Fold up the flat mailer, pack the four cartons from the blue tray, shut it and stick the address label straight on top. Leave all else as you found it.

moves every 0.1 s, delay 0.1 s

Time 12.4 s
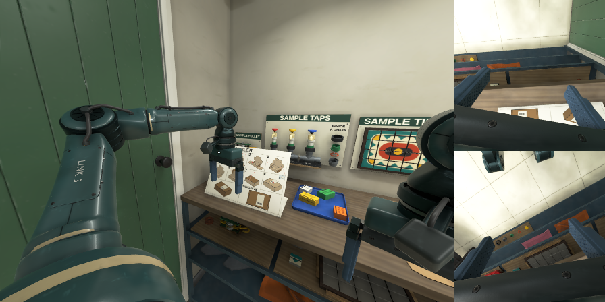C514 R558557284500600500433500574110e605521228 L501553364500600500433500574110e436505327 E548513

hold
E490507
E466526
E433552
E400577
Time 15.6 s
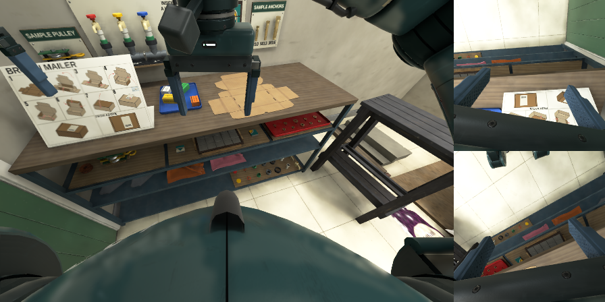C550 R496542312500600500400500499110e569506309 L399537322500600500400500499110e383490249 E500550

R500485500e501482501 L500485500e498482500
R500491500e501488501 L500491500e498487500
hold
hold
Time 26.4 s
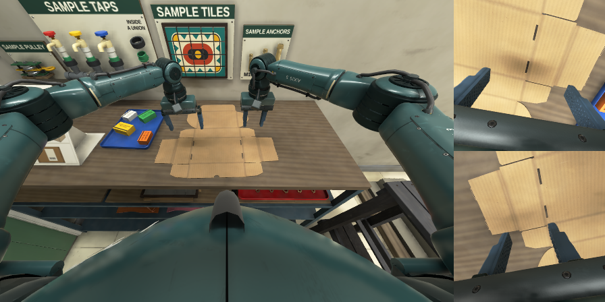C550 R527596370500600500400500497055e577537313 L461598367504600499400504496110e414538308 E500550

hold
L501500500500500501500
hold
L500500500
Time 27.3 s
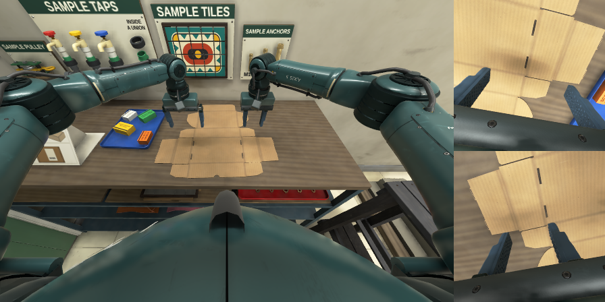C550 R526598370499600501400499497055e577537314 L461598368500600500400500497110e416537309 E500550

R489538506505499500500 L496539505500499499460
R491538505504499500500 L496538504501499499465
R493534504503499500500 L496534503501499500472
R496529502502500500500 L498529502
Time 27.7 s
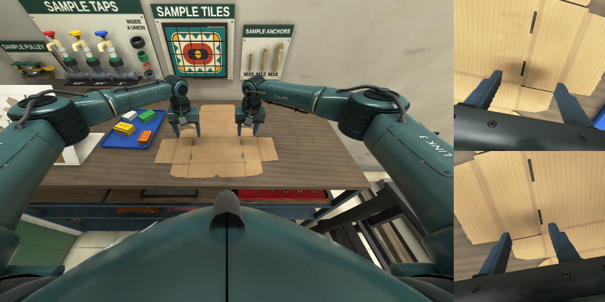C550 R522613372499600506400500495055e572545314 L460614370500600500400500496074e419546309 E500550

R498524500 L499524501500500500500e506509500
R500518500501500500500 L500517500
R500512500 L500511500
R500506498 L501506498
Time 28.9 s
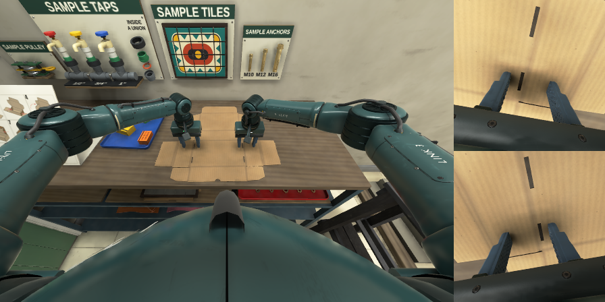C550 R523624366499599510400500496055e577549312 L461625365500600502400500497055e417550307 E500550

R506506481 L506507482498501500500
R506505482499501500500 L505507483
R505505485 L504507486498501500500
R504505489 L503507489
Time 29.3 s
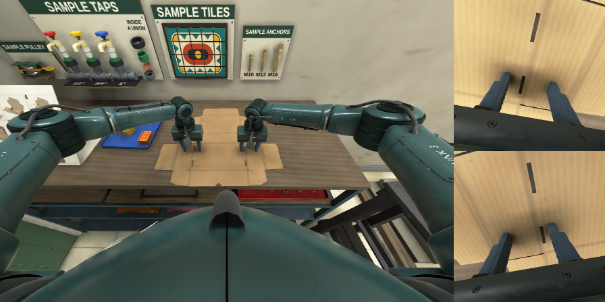C550 R525624360500600510400500497055e583548311 L464625359500600502400500498055e414550306 E500550

R503505492 L503507491
R502505494
hold
hold
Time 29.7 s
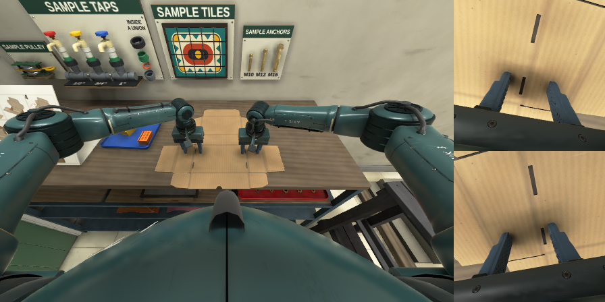C550 R526624357499599510400500498055e586548310 L465625357500600501400500498054e413550306 E500550

hold
R503506493499501500500 L502507492499501500500
R504506489 L504507489
R505507487 L504508487e498500499
R506507487498501500500 L504508488
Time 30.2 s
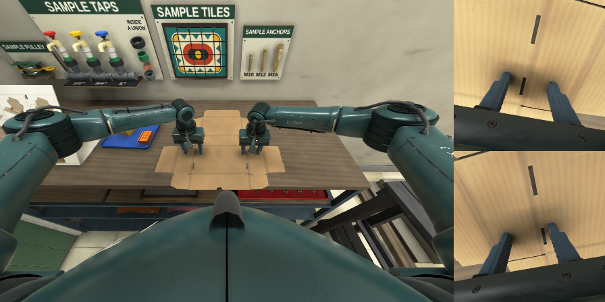C550 R527624356499599510400500498055e587548310 L465625356500600501400500499054e413550306 E500550

L503509490
R503507494
L501509495498501500500
hold
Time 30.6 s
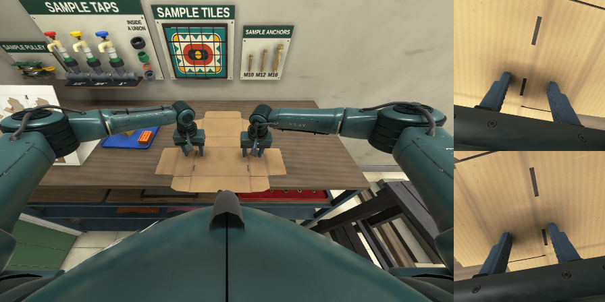C550 R528625353499600510400499499054e589548309 L466625354500600502400500499054e412550305 E500550

hold
R503497500 L499498498
R505488504498501500500 L496489503499500499500
R508486517497500502500 L489487517500500498500
R511492527496500503500 L483492526500500497500
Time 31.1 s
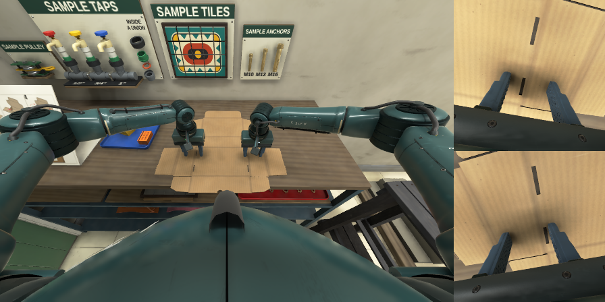C550 R529623353500600508400500499055e590547308 L466623353501600500400501500055e411549305 E500550

R513500532496499503500 L480498531500499497500
R513502531496499503500 L481500531500499497500
R511504526496499503500 L484503526500500497500
R508506520497500503500 L487506520500500498500
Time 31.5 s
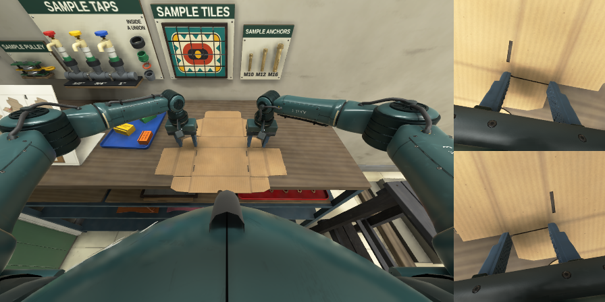C550 R534621365495600502400495498055e586548310 L458621365505600500400505499055e413549306 E500550

R505511511 L492510511
R501512505 L498511505
R497508501 L503508501
R494503500 L506504500
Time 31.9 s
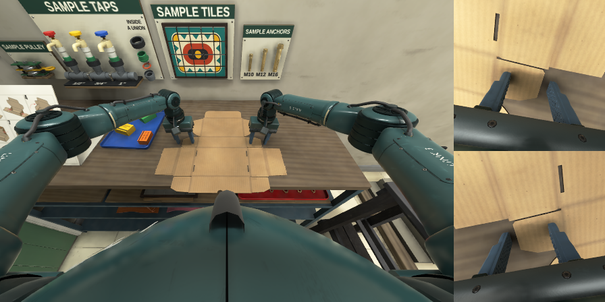C550 R536625371493600500400493499055e581551311 L454624371507600500400507499055e416552307 E500550

R492503500 L508503500
R490502500 L510502500
R491497500 L508496500e501495501
R493490500 L505490500e498492501
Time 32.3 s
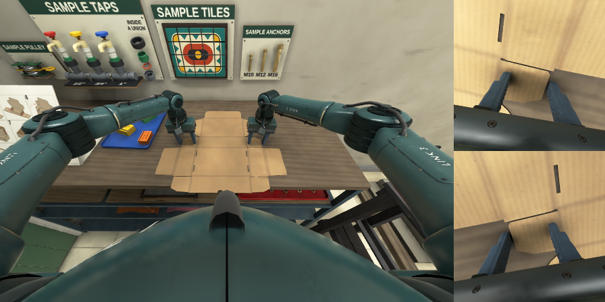C550 R534625372494600500400494499056e579551311 L456625371506600500400506499055e418552307 E500550

R492482500 L506482500e497489501
R490478499 L509479500
R486478499500499502500 L514478500500500498500
R485481499500499503500 L514481500500500496500
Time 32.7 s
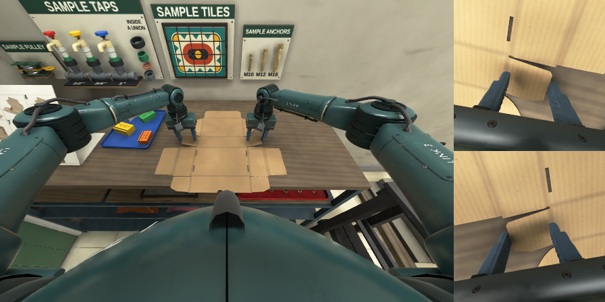C550 R532619372494600500400494499056e579548312 L458619371506600500400506498056e417548308 E500550

R496491500500500505500 L503491499500500495500
R510504500500500506500 L489504499500500494500
R517516500500500507500 L483516500500500493500
R514521499500500507500 L486521500500500493500
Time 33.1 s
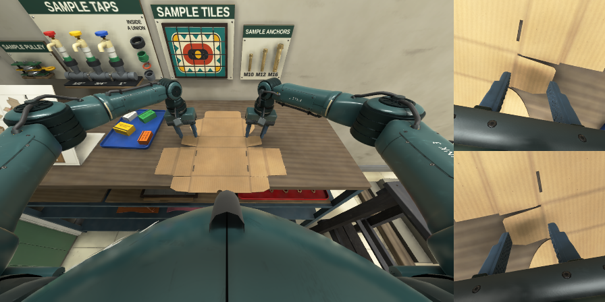C550 R532615371489599500401489499055e581546311 L458615371511599500401511498055e415547307 E500550

R507521500500500506500 L494522500500500494500
R500517500500500505500 L501516500500500495500
R494509500 L506508500
R491501500 L509501500
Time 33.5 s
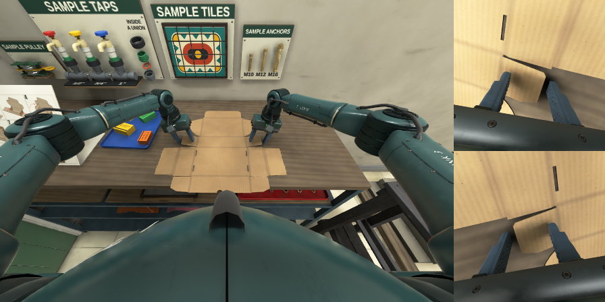C550 R535623371480598499402480498055e585552309 L455623371520598500402520498055e413552305 E500550

R490494500 L510494500
R492487500500500501500 L507487500500500499500
R490481500500500503500 L509481500500500497500
R487480500500500504500 L513480500500500496500
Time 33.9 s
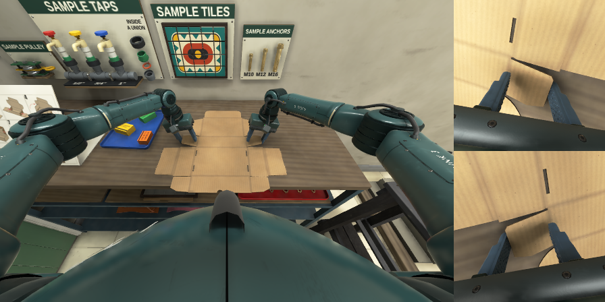C550 R532621371479598500402479499055e584551310 L458621371521598500402521498055e413552305 E500550

R483481500500500506500 L517481500500500495500e500493501
R480483500500500507500 L520484500500500493500e501493502
R476490500500500506500 L524490500500500493500
R472497500500499505500 L527497500500500495500
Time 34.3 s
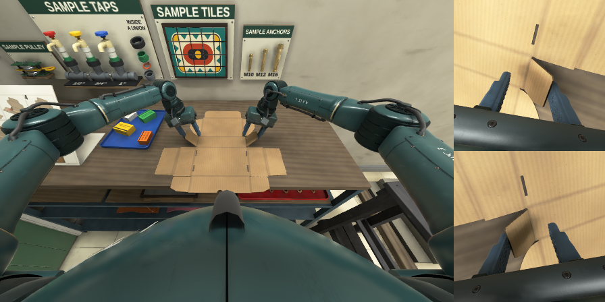C550 R525613371472596500404472499055e584549310 L465613371528596501404528498055e413549306 E500550

R470502500500500504500 L529502500500500496500
R472505500500500503500 L528506500500500497500
R476511499500500502500 L524511500
R481517499 L520516501
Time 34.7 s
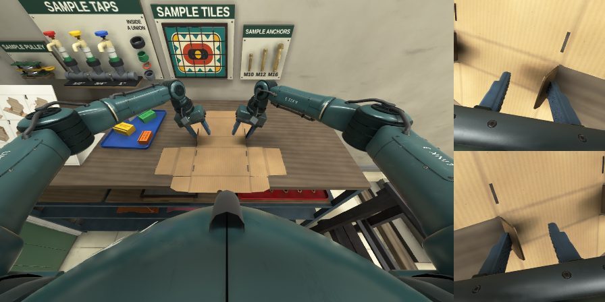C550 R514613371467594499406467499055e577550312 L476613371534594501406534499055e419551308 E500550

R487519500 L514518501
R491516500 L509515500
R498504500 L499495500
R503491500 L490474500
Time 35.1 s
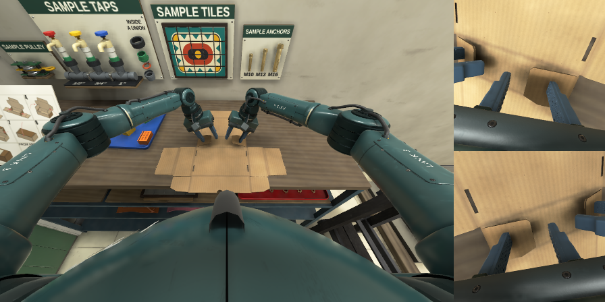C550 R507619371466594499406466499055e571554312 L483619371534594500406534499055e424554309 E500550

R507481501 L484457500e480478498
R508477500 L483453497501500500492e477474497
R509475500 L489463485505499502500
R509474500 L496477470510498505483
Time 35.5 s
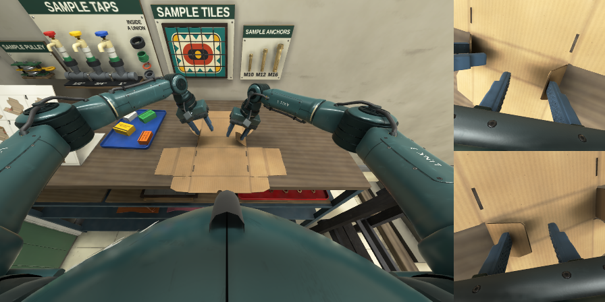C550 R510613371466594500406466499055e574551312 L477604371534594502406534499053e417547308 E500550

R509474500 L503490459514498507500
R509474499500500499507 L508498453516498508488
R505480494500500496500 L512504450516498508500
R500488488500500493514 L512504450516497508488
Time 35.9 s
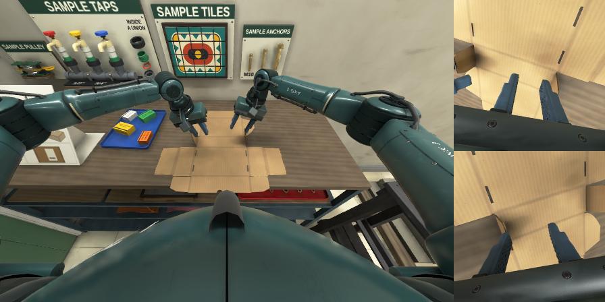C550 R513602371466594500406466499055e579545312 L478599356524595520403524501028e403541302 E500550

R495497484500500491500 L511504450516497508500
R493504483500500490508 L511504450516497508491e509503506
R491507483500500490500 L510506450515497508500e518507511
R490508483500500490507 L509509451514497507493e527514514
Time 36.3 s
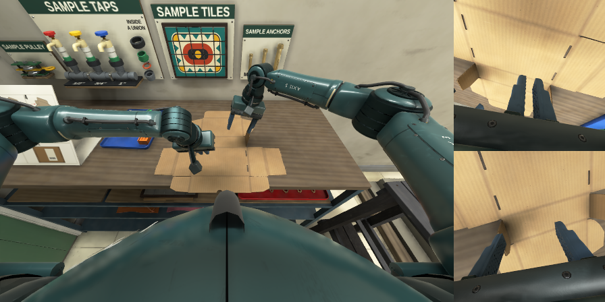C550 R512600365478598500403478499077e579542313 L482601335511590543401511501007e403542301 E500550

R490508482500500490500 L508515453512498505500e532522513
R491508483500500490506 L506520455510498504500e534528511
R491507484500499491500 L504524460506499503500e532529506
R492506486500500492500e487495503 L503525468503499502500e524527502
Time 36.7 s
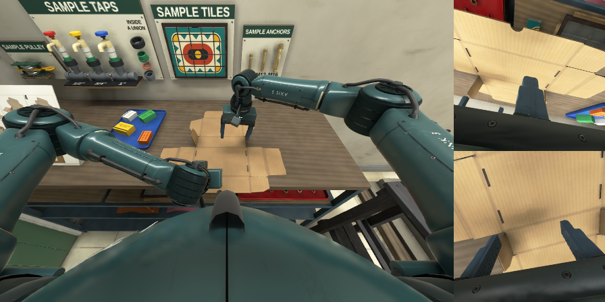C550 R508604357492600500400492499090e574540314 L486607315501580559400502499000e415550307 E500550

R495504491e491496502 L501517481
L500507493500500500500
hold
hold
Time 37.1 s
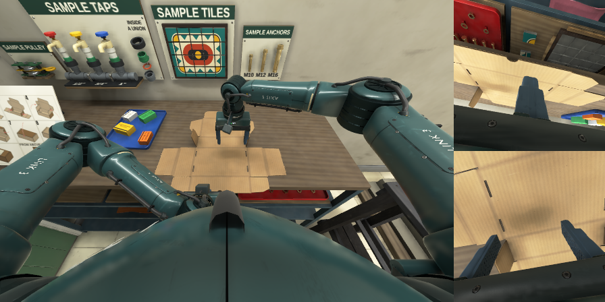C550 R506606353500600500400500499090e570539314 L486614306499578562400500498000e422558307 E500550

R500513500 L499509500
R500528500 L497520500
R499536501 L496527500
R499535501 L496528500e498511496
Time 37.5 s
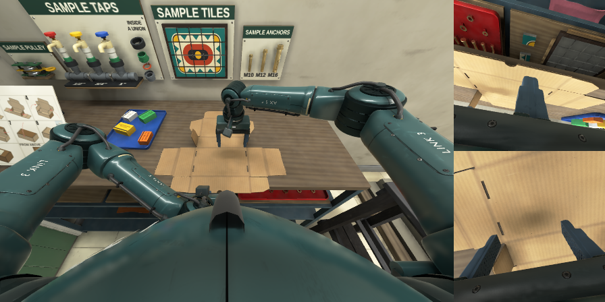C550 R506611353500600500400500499090e570542314 L486618306499579562400500499000e421560306 E500550

R499532500 L497527501e499509497
R500527500500500499500 L498523503e498507497
R500519500 L498515507
R500513500 L498509511
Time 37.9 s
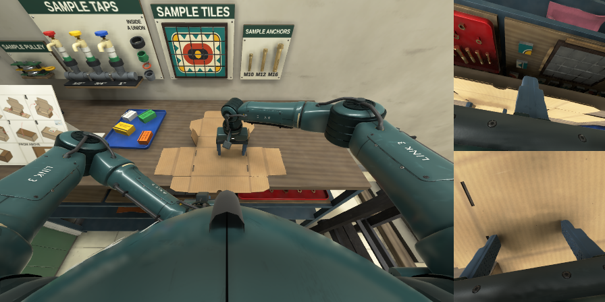C550 R506624354500600500400500499090e567549314 L484629306499579562400500499000e421564304 E500550

R500512500 L499502512
L500496510499500500500
L500490507498500500500
L500485506496501500500
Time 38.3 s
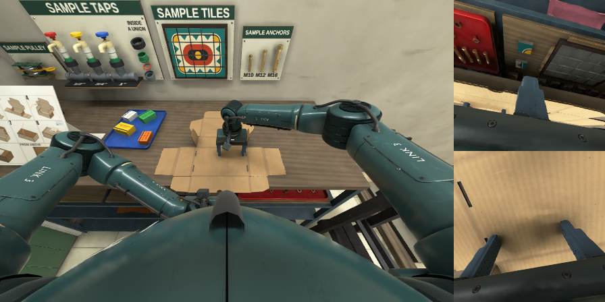C550 R506625354500600501400500499090e566550314 L484630311499579562400500499000e419563305 E500550

L500481508494500498500e490481503
L500480511492500496500e485477501
R500512499499499500500 L500479515490500495500
L499479519488501494500
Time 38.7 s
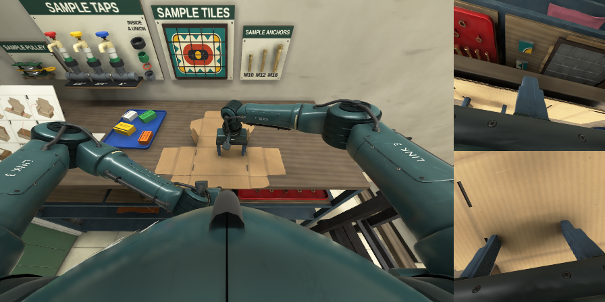C550 R506625355500600501400500500090e566550314 L484623312502584554400503499000e415556305 E500550

L495481525487501492500
L491485530487501491500
L488489532487502491500
L488494531488502491500
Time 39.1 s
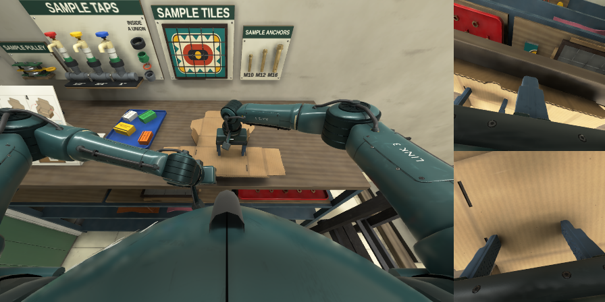C550 R506625355500600501400500500090e566550314 L482616320512592537401513499000e403546301 E500550

L487499531492501492500
L488504531496501493500
L493509528e497499498
L497514523
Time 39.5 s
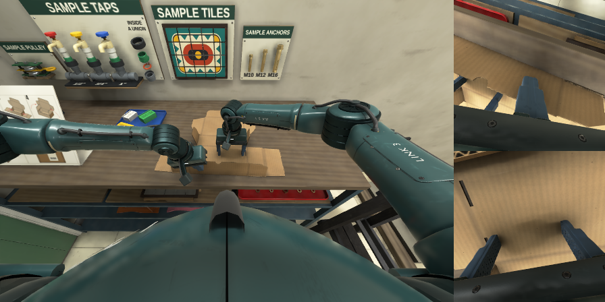C550 R505625355500600501400500500089e566550314 L477615332524594524403525499000e395543296 E500550

L500517517
L499519512
L499521509
L499524508
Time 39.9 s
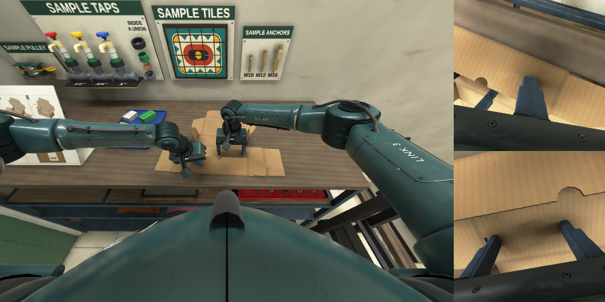C550 R506625356500600502400500500089e566550315 L477619338526593525404527500000e397544298 E500550

L499526507
L499528506
L499527505
hold
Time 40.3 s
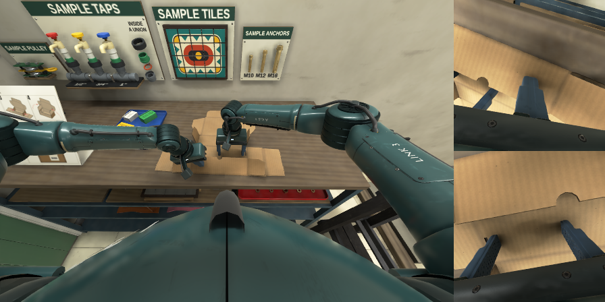C550 R505625356500600502400500499089e566550315 L476620339526593527404527500000e397546298 E500550

L499522504
L499516503
L499503499
L499494496
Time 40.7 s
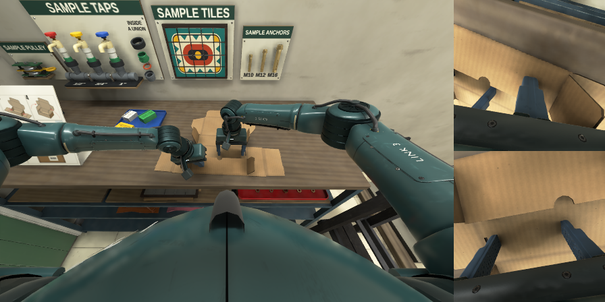C550 R505625355500600501400500499089e566550314 L476622339526593526404527500000e397546297 E500550

L499486489
L500482482
L505486476501499503500e500491501
L511492472503499506500e508494508
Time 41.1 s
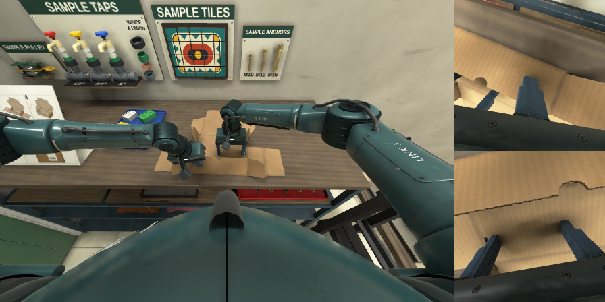C550 R505625355500600501400500499089e566550314 L476616334525593525403526499000e395544296 E500550

L511498471505499507500e513501510
L505503473505499506500e511505507
L492508476499500503500
L478512480491501501500
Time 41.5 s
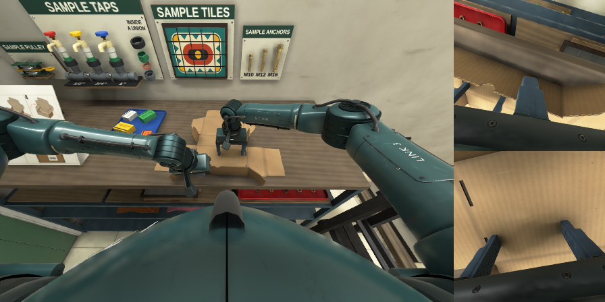C550 R505625355500600501400500499089e566550314 L480614323516593532402517499000e399543299 E500550

L469513485487502500500
L468511490488502499500
L472509495493502499500
L477508499496501500500
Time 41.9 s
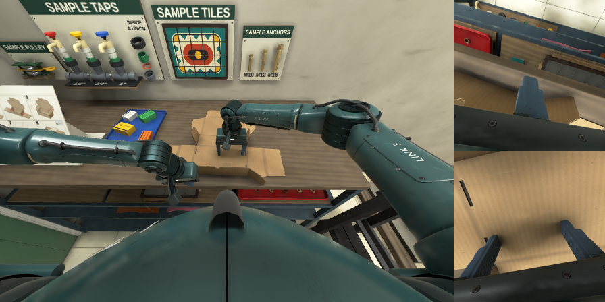C550 R505625355500600501400500499089e566550314 L469619315517597518402517499000e390543291 E500550

L487505500
L495502501
hold
hold
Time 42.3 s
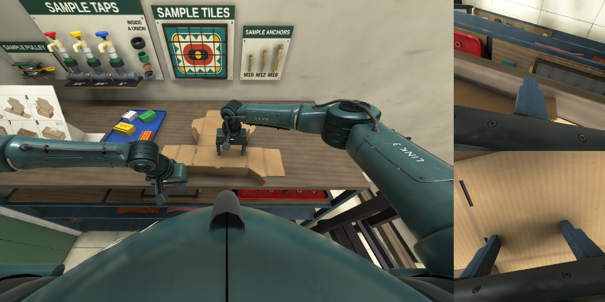C550 R505625355500600501400500499089e566550314 L463621315517597514402517499000e386543286 E500550

hold
hold
L500501502
hold
L500501502
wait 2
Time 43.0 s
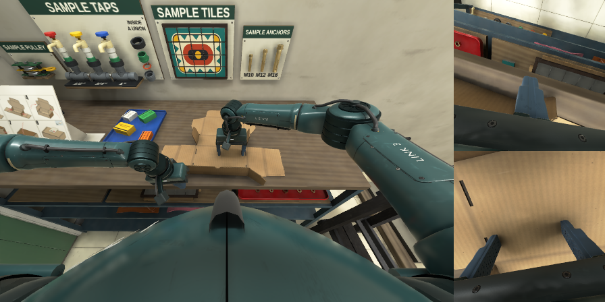C550 R505625355500600501400500499089e566550314 L462621315517597514402517499000e386543286 E500550

L492499511500502500500
L484497521500504500500
L480497525e493490493
L481499524
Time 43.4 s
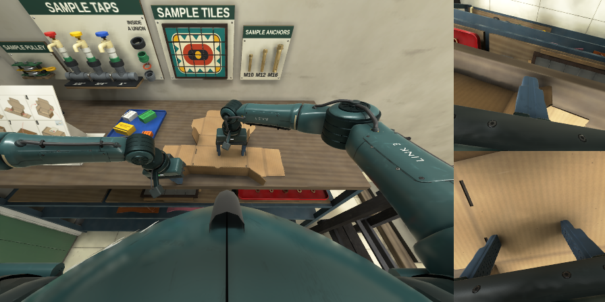C550 R505625355500600501400500499089e566550314 L458620320518597514402518502000e385541285 E500550

L485499526499501500500
L490499528497501500500
L498498530495501501500
L505499530494501501500
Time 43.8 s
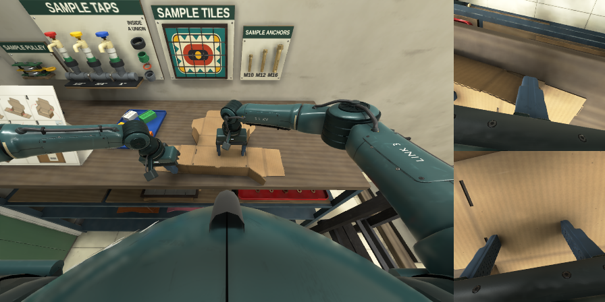C550 R505625355500600501400500499089e566550314 L453619331518598511402518503000e384539285 E500550

L513499527494501501500
L519500523493501500500
L524501517493501500500
L527503511493501500500
